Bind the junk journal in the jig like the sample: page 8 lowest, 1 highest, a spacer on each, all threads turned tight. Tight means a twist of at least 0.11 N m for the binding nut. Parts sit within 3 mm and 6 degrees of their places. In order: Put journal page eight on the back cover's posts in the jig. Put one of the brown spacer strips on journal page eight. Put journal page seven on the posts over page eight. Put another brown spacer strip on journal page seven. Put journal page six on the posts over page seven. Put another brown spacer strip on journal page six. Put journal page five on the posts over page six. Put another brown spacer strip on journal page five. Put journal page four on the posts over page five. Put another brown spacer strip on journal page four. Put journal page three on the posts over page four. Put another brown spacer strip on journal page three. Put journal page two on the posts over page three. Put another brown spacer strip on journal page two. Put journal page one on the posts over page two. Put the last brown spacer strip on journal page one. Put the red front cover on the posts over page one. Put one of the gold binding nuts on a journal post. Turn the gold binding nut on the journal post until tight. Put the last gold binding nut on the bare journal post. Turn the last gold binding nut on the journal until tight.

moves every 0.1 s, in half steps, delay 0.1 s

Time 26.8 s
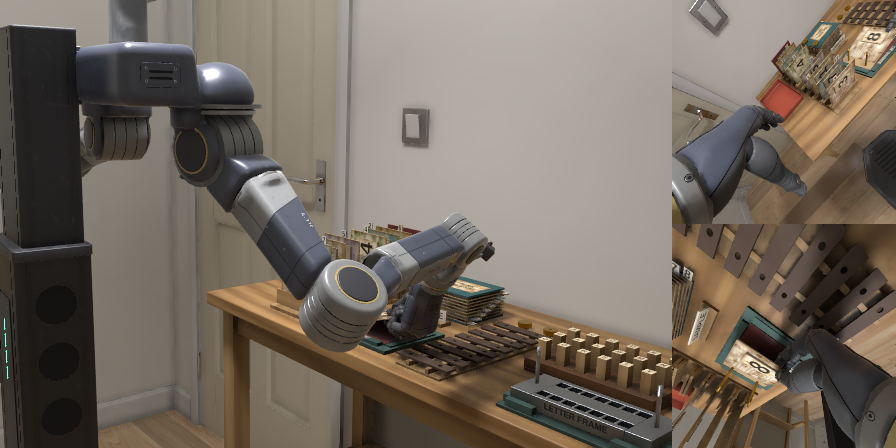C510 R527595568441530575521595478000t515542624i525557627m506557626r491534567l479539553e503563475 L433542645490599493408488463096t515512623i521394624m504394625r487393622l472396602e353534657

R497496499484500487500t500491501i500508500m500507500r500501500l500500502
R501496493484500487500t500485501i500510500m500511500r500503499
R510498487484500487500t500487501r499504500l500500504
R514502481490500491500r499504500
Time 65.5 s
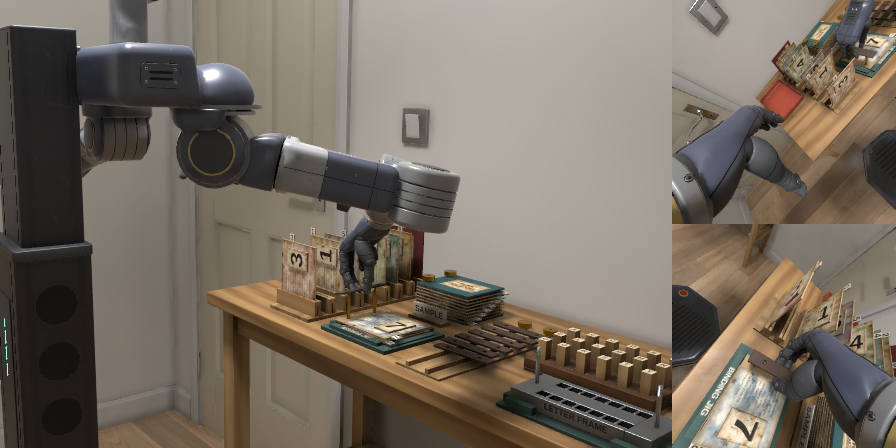C510 R513589596512598487440517578017t515530624i524562626m506563625r490540560l478542551e531532507 L433542645490599493408488463096t515512623i521394624m504394625r487393622l472396602e353534657

R499508498
R499508498
R501510497503500503500
R501514497507500506500
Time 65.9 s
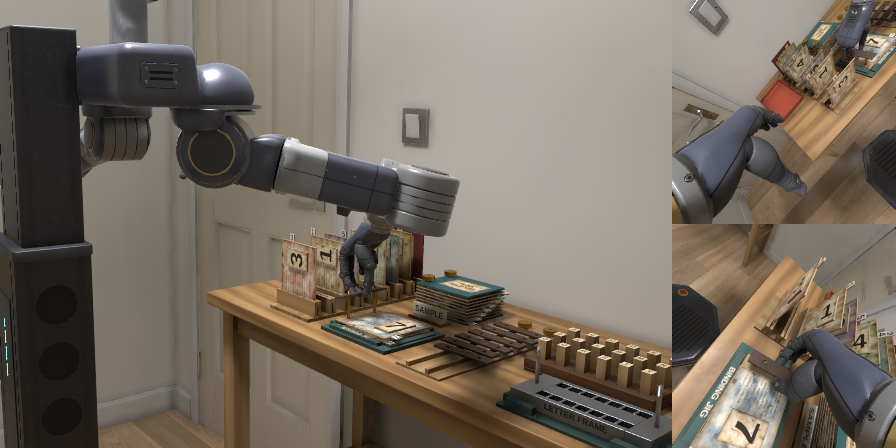C510 R513591596512599488440517578017t515530624i524562625m506563625r490540560l478542551e531533507 L433542645490599493408488463096t515512623i521394624m504394625r487393622l472396602e353534657

R500520496513500510500
R502522495514500512500e487532475
R502518495510500509500
R500512496506500504500
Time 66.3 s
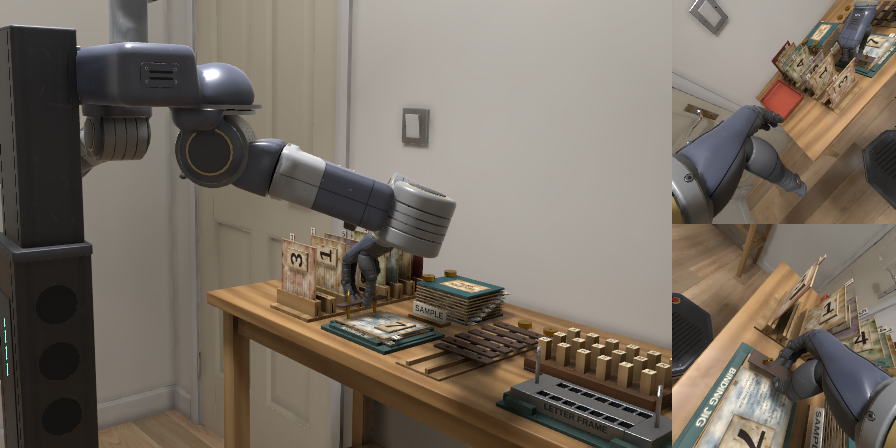C510 R514596596504600497439505579017t515530624i524562625m506563625r490540560l478542551e528541502 L433542645490599493408488463096t515512623i521394624m504394625r487393622l472396602e353534657

hold
R499500498
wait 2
Rt501507498i499496499m500497499
Rt499500500i500499500m500499500
Rt500499500i500502500m500502500
